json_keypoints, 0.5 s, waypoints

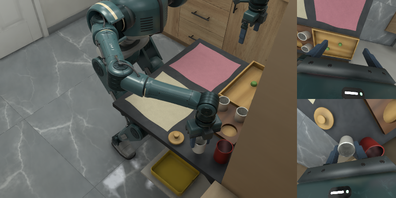R 594 -278 78, -1 0 -100, 51 86 -1, 47. L 464 213 223, 0 0 -100, 0 100 0, 110. Base. Camera 889 -865 1001, -46 49 -74, 73 68 0
{"right": {"points": [595.0, -278.1, 197.5, 577.3, -307.3, 77.7, 611.3, -249.5, 77.3]}, "left": {"points": [464.0, 212.6, 343.0, 463.9, 277.6, 223.0, 464.0, 147.6, 223.0]}, "base": [0.0, 0.0, 0.000]}

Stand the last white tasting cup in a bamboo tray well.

{"right": {"points": [549.7, -143.1, 209.5, 533.8, -169.9, 89.7, 564.4, -117.6, 89.3]}, "left": {"points": [463.8, 212.5, 343.0, 463.8, 277.5, 223.0, 463.9, 147.5, 223.1]}, "base": [-0.2, -0.2, 0.000]}
